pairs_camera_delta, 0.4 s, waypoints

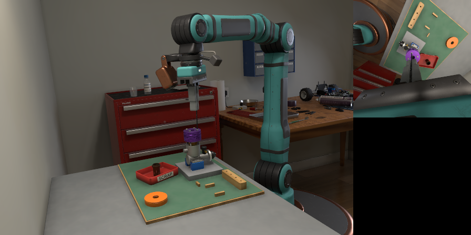R 54 -34 896, 8 98 20, -44 21 -87, 2. Camera 372, -8 -98 -20

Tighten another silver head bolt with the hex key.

position x=+0 y=-6 z=-2 rotation rx=+0.0 ry=-0.4 rz=-0.1 grip=-2
